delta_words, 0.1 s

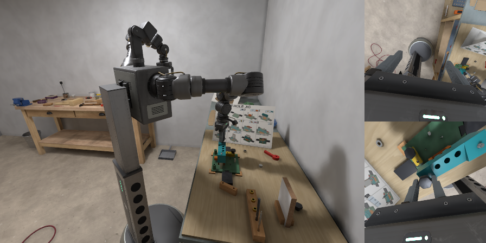R 225 541 1017, 0 100 0, -55 0 -84, 32. L -142 202 1417, 0 100 0, 94 0 -34, 110. Base. Camera 691, -2 37 93, 100 5 0

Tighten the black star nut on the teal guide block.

R right 0 cw 33 close 10 L right 1 B500500500
